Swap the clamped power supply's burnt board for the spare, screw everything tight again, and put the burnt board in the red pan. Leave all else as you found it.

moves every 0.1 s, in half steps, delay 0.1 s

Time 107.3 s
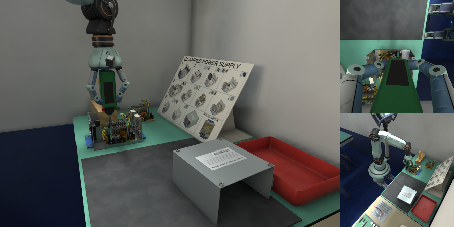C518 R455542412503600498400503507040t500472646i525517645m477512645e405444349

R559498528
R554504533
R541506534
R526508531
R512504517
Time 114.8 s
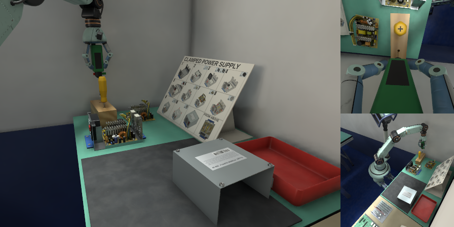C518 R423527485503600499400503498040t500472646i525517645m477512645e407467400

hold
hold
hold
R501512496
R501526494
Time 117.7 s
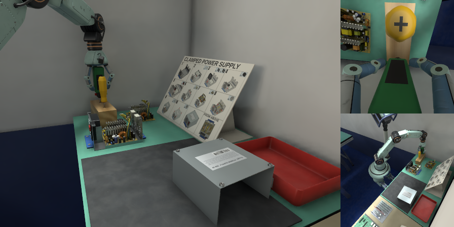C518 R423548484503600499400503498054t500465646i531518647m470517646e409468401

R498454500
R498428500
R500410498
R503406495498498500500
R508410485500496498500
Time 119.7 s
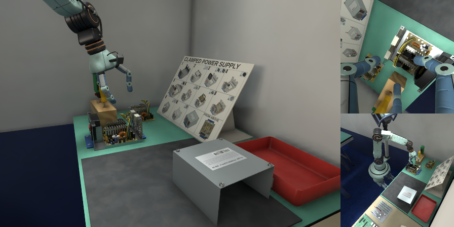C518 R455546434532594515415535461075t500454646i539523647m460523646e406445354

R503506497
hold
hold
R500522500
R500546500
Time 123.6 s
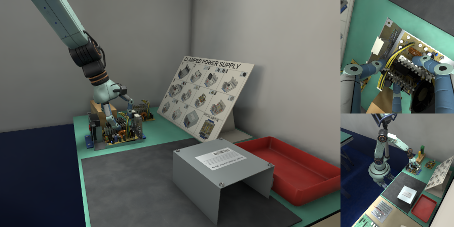C518 R456568433534593516416537460060t500468645i537520646m465519646e412449365

R500504500m522493494
R498504500i477491494
R498504500
R498506500i477492494m522495494
R500506500
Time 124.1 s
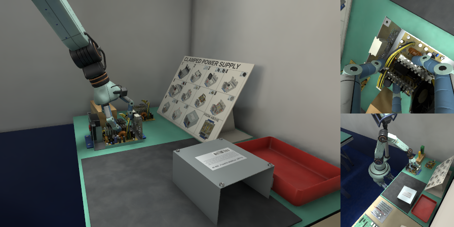C518 R456569433534593516416537460061t500466646i537519646m465518646e413450366

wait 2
Rt500507498i483494496m515495496
Rt500503499i494498499m506499499
Rt500499500i501501500m499501500
Rt500497500i503502500m498502500
Rt500495500i504503500m496503500
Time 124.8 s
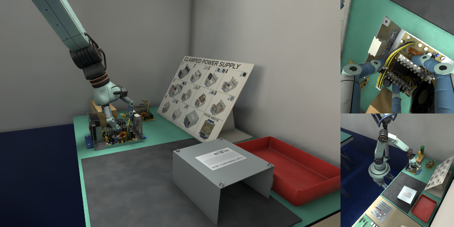C518 R456569433533593516416537460063t500464646i538519646m464517646e413450366

Rt500490500i505506501m495506501
Ri505507501
Rt500495500i505507501m499503501
Ri504506500
hold
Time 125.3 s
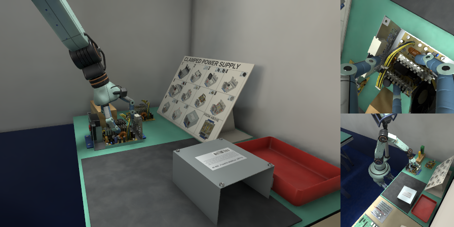C518 R456569433534593516416537460078t500454646i543524646m460522646e413450366

Ri502503500
hold
Ri500501500
R500498500t500503500i497498500m503500500
R500482500i496497500m503499500
R500460500i496496500
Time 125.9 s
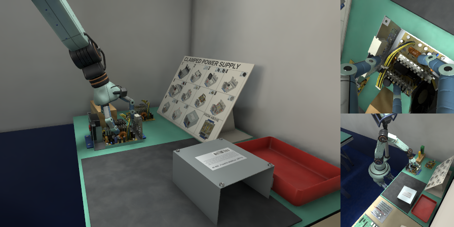C518 R456569433534593516416537460078t500456646i544527646m461523647e413450366

R500432500i496496500
R500412502i496497500
R493406504500502502500i499499500m501499500
R485404511499504504500t500505500i495497500m506497499
R472410522500510510500t500500501i498499500m500501500
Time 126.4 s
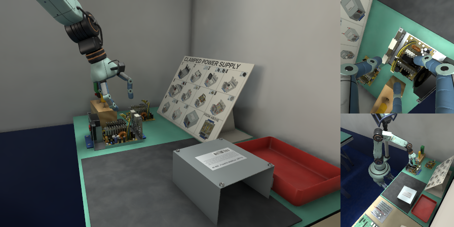C518 R455547434533593516416537461071t500457646i539523646m463521647e407445356

R459418533499514514500t500499500m499501500
R451426544498516516500
R447434551498518516500
R449446558498518516500
R449454568496518518500
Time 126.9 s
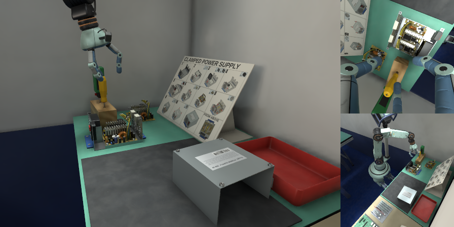C518 R443526444523597511407525473070t500457646i537522646m463522646e406445355

R452470579496520518500
R456482588496520518500
R462492592496518516500
R464500592496518516500
R466502591497518514500
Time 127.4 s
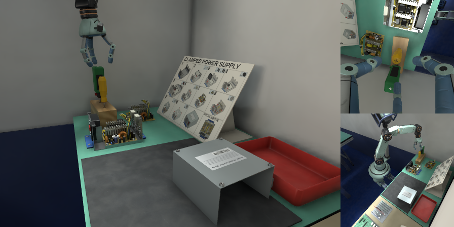C518 R430519467509600504401510490070t500457646i537522646m463522646e408452376

R470502583497516512500
R476504566498512510500
R483504545498508508500
R492502523499506504500
R498502508
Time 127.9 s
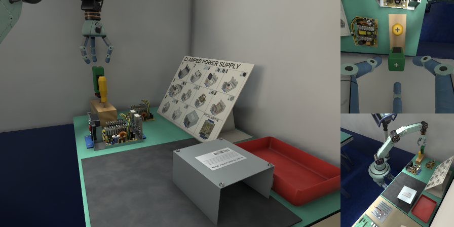C518 R423520484500600500400500502070t500457646i537522646m463522646e408466398

hold
hold
R502516500t500505500i496498500m504497500
R502532500
R502546500i496498500
R502554499500502500500t500503500i496498500m504498500
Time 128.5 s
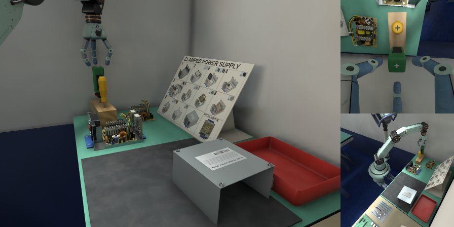C518 R423523485500600500400500502064t500460646i535520646m465520646e408467399

R502558499t500511498i487492497m513492497
R500560500t500503499i496497499m505498499
R498560500t500499500i501501500m498501500
R500560500i506503502
R500552500t500497501m495503501
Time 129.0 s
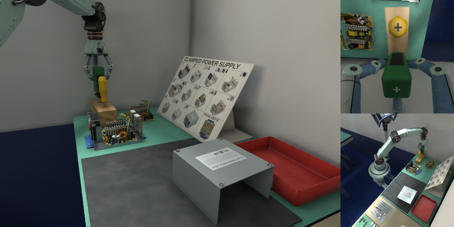C518 R423539484500600500400500503049t500466645i528517645m473516645e409467400

R500542500i502501501
R500522500
hold
hold
R500498498t500505500i495497499m504498500
hold
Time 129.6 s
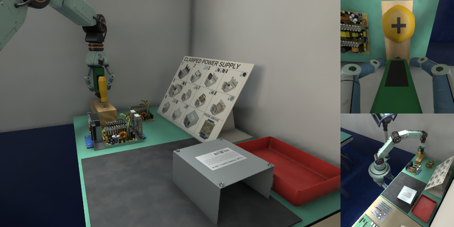C518 R423548484500600500400500503058t500463646i532519647m468519646e410469401

R500500498
Rt500505500i496498500m504498500
Rt500502500i496498500m503498500
Rt500499500i501500500m503498500
Rm503498500
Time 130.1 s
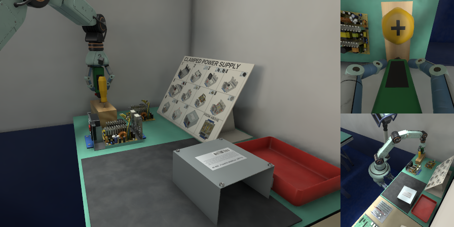C518 R423548484500600500400500503047t500469647i528517647m473516646e410468400

R500500500m504498500
Rt500506498i494496498m505497498
Rt500518494i478487491m520489491
Rt500528488i466481481m532482480
R500498500t500530486i464479477m535480476
R500494500
R500478498i466478478
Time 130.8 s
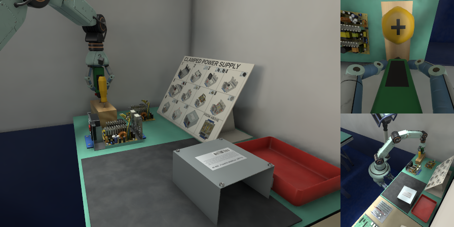C518 R423548484500600500400500503041t500471646i525516646m477513645e410468400

R500456498
R500438500m534481477
R500426500
R500420500
R507420497
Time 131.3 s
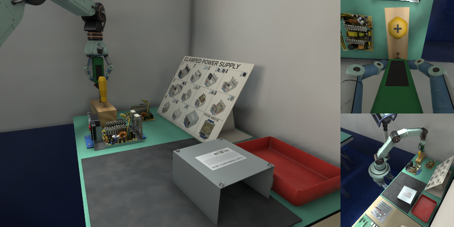C518 R423536484500600500400500503040t500471646i525516646m477513645e409467399

R531440489
R558460479
R573482470498502500500
R576494465
R567500450499502498500i466477477m534482477
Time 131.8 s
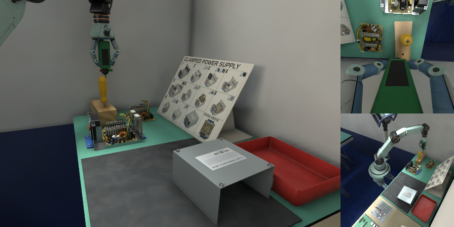C518 R434522480500600500400500504040t500471646i525516646m477513645e412466396

R558498436499504498500
R549498423
R542500419500502498500
R537500421499502498500
R534504428
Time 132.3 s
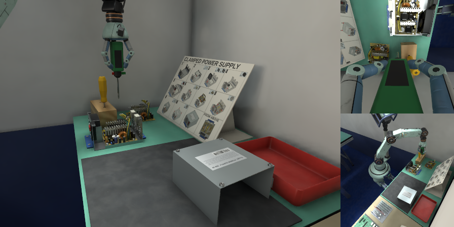C518 R450523462501600499400501506040t500471646i525516646m478513645e416458382

R524526450498502500500
R515550473
R504564491
R500566498
R500558500
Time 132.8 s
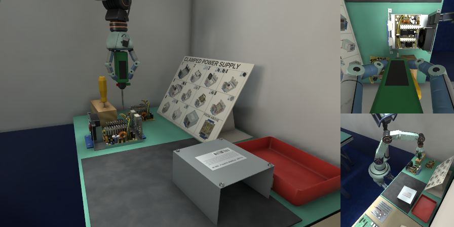C518 R455533450501600498400502507040t500471646i525516646m478513645e417454375

R500544500
R500522500
R498506500
hold
hold
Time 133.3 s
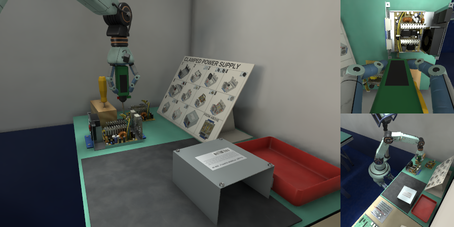C518 R455543450502600498400502507040t500471646i525516646m478513645e418456377

R501504502i466477477m533482478
R503510503499500498500
R501508502
hold
hold
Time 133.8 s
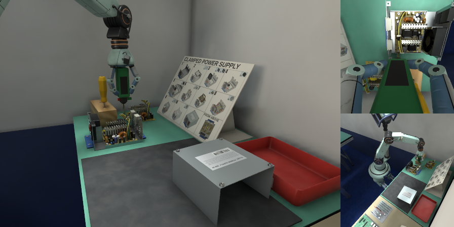C518 R456545451503600497400503507040t500471646i526515646m478513645e418456378

hold
R500500498
R499504498
R499508498
R499510498
R500510500
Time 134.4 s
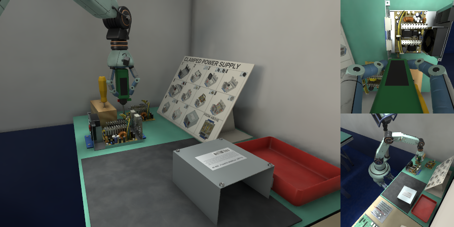C518 R456546450503600498400503507040t500471646i526515646m478513645e418456378

R500510500
R500514500
hold
R500514500
hold
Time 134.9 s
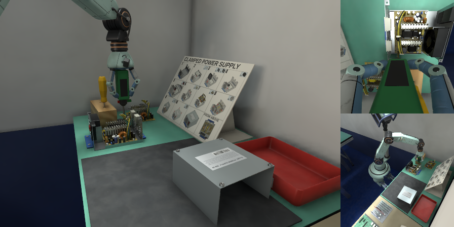C518 R456547450503600498400503508040t500471646i525516645m478513645e418456378

hold
hold
Rt500528486i469474478m535487480
Ri473470478m537493480
Ri477464479m539499481
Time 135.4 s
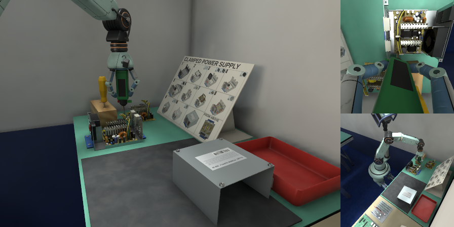C518 R455547450503600498400503509038t500473645i518523643m474503644e418456378

Ri482459480m540505482
Rt499526487i486456480m541508482
Rt499525487i490451480m542512483
Rt499525487i493449480m543517483
R499504504t499526487m544519483
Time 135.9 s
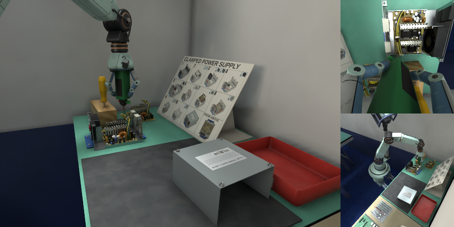C518 R456548450503600497401503511040t500474644i506529640m473495642e418457378

R499494504t498526486
R499484504t498526486m544518481
R499474504t498526486m545518481
R500468502t500525487i486466484m537500481
R500468502
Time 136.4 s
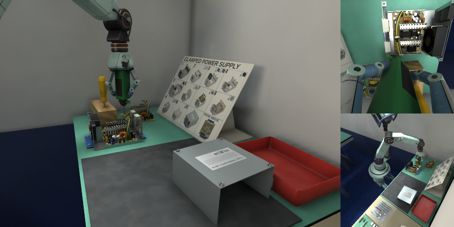C518 R456547450502600496401503512040t500474645i506530641m473495643e418457378

R498486500t500525488i479470482m529489482
Ri476471480m528489482
R500500500500496502500
Rt500526487m530491481
R500498500500500500500t500527487i481471482
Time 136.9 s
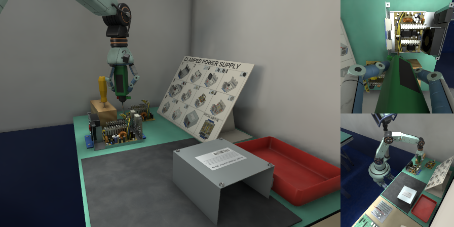C518 R455543450502600498400502507032t500475644i507526641m479498643e418456377

hold
hold
R500478500
R500454502
R500438502t500528485i483470483m530492481
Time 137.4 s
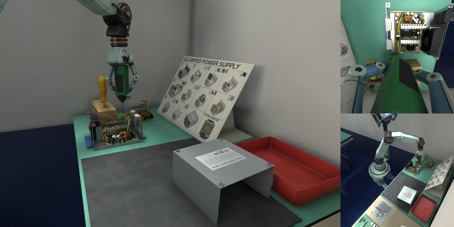C518 R456542450502600498400502507033t500475645i505526640m478497643e418456377

R499430504500500498500
R495432513500498498500
R487440528500494500500
R476464550500486500500
R466486566500482500500
